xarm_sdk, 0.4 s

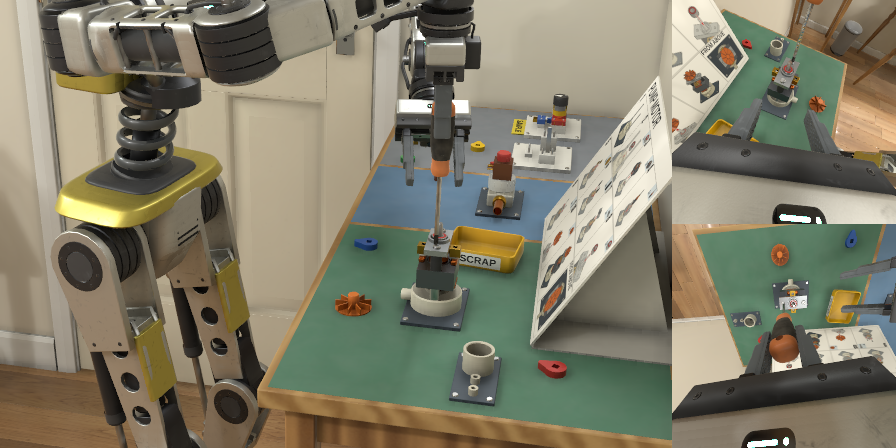R 496 -64 286, 2 1 -100, -37 93 0, 32. L 443 65 156, 34 -71 -61, -90 -43 1, 60. Base. Camera 944 -1324 753, -39 82 -42, 90 43 1
right.set_servo_cartesian([496.0, -63.6, 286.1, 180.0, 1.0, -158.1])
right.set_gripper_position(248)
left.set_servo_cartesian([442.8, 65.2, 155.6, 179.3, -52.2, -64.0])
left.set_gripper_position(465)
base.move(0.0, 0.0, 0.0)

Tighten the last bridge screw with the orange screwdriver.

right.set_servo_cartesian([496.1, -62.5, 283.1, 180.0, 1.1, -187.1])
right.set_gripper_position(173)
left.set_servo_cartesian([443.0, 65.0, 155.5, 179.3, -52.2, -64.0])
base.move(-0.2, 0.0, 0.0)
